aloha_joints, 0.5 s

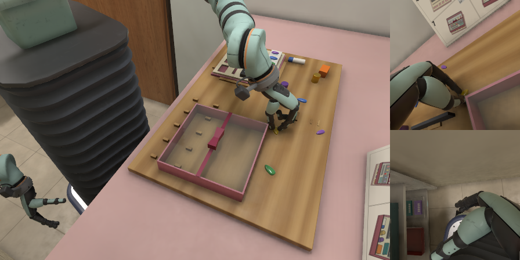R joints -28 13 -19 64 -143 1 -79, 135 -236 551, 67 57 -47, -5 -60 -80, 81, tips 13 -10 103, 18 89 104, 3 90 105. L joints 34 38 -43 90 40 -90 108, 527 239 828, 3 -8 -100, -84 -54 2, 0, tips 13 -31 105, 14 -48 105, 5 -37 63. Torso joints 313. Base. Camera 661 -176 1255, -47 48 -74, 74 68 -2
[0.600, 0.658, -0.758, 1.568, 0.706, -1.574, 1.893, 0.00, 0.013, -0.031, 0.105, 0.014, -0.048, 0.105, 0.005, -0.037, 0.063, -0.481, 0.222, -0.336, 1.124, -2.494, 0.016, -1.371, 1.00, 0.013, -0.010, 0.103, 0.018, 0.089, 0.104, 0.003, 0.090, 0.105, 0.313, 0.000, 0.000, 0.000]

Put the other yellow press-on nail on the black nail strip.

[0.562, 0.698, -0.775, 1.645, 0.695, -1.539, 1.847, 0.01, 0.013, -0.031, 0.105, 0.014, -0.048, 0.106, 0.005, -0.037, 0.063, -0.482, 0.221, -0.334, 1.125, -2.496, 0.018, -1.372, 1.00, 0.013, -0.010, 0.103, 0.018, 0.089, 0.104, 0.003, 0.090, 0.105, 0.313, 0.000, 0.000, 0.000]
